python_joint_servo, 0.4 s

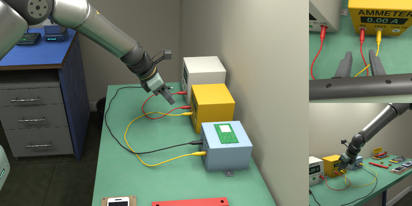R joints -33 48 12 85 -60 28 -102, 621 409 87, 56 10 -82, 16 -99 -1, 32. Torso joints 525. Base. Camera 517 -471 624, 5 84 -53, 100 -7 -1
arm.servo_j([-0.572, 0.840, 0.201, 1.477, -1.039, 0.494, -1.774])
arm.gripper.move(0.032)
torso.move(0.525)
base.move(0.000, 0.000, 0.000)

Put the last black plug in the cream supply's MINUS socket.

arm.servo_j([-0.706, 0.971, 0.211, 1.258, -1.071, 0.555, -1.773])
